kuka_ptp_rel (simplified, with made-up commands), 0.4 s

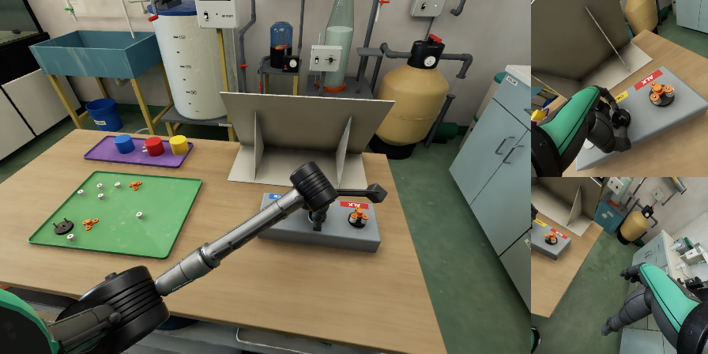R joints 36 112 -26 137 85 -54 44, 381 -321 257, -1 0 -100, 100 0 -1, 96, tips 15 -12 123, 21 106 124, 4 106 125, -13 107 122, -28 104 102. L joints 32 13 -43 101 2 -87 52, 512 30 59, 2 -6 -100, -99 -14 -1, 22, tips 17 -21 107, 17 -71 108, 7 -45 63, -10 -43 56, -22 -42 51. Torso joints 327. Base. Head 17 39. Camera 103 25 531, 71 23 -66, 30 -96 -1

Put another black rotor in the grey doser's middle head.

L: PTP_REL {A1 0.19, A2 -0.07, A3 0.11, A4 0.22, A5 0.10, A6 -0.40, A7 -0.13}
L: GRIP(27.6)
L: SET_thumb({thumb_x 0.1, thumb_y 6.0, thumb_z 1.5})
L: SET_index({index_x -0.7, index_y -8.0, index_z 0.6})
L: SET_middle({middle_x 0.0, middle_y 0.5, middle_z 2.5})
